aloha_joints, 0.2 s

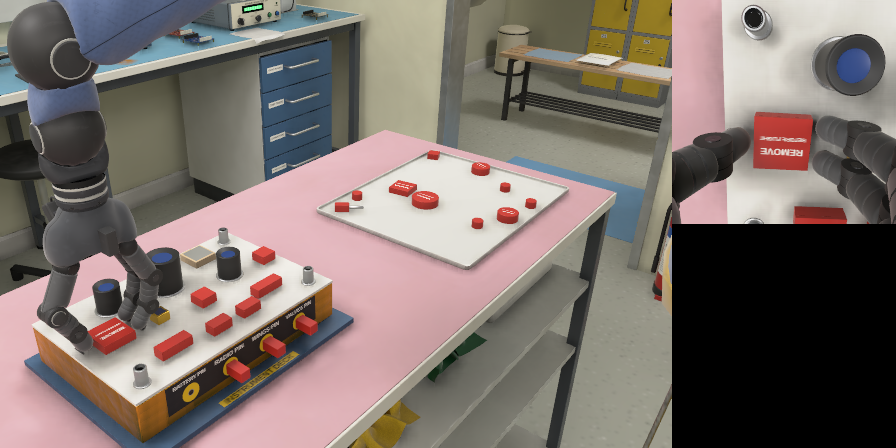R joints 89 -6 -115 71 -67 6 -98, 773 225 102, 0 -1 -100, -5 -100 1, 50, tips 0 -38 176, 15 34 178, -15 34 178. Torso joints 911. Base. Camera 108 608 616, 54 -70 -46, -79 -61 0
[1.549, -0.112, -2.004, 1.234, -1.167, 0.109, -1.717, 0.33, 0.000, -0.038, 0.176, 0.015, 0.034, 0.178, -0.015, 0.034, 0.178, 0.911, 0.000, 0.000, 0.000]

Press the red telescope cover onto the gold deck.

[1.569, -0.102, -1.991, 1.257, -1.181, 0.115, -1.708, 0.51, 0.000, -0.052, 0.176, 0.015, 0.049, 0.178, -0.015, 0.049, 0.178, 0.911, 0.000, 0.000, 0.000]
